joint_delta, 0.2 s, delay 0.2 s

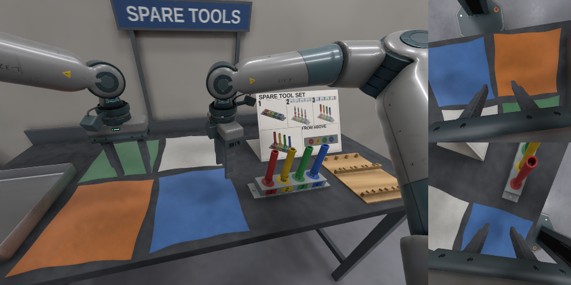R joints 122 31 -105 114 -66 85 -22, 511 -125 123, 2 -5 -100, -99 -17 -1, 59. L joints 136 27 -127 108 -53 70 61, 539 142 128, 0 0 -100, 1 100 0, 66. Torso joints 552. Base. Head -11 32. Camera 143 -18 449, 83 -17 -53, -20 -98 0

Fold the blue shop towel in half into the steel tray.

R493540488518499481548500 L502476500516507476719497 B500500500
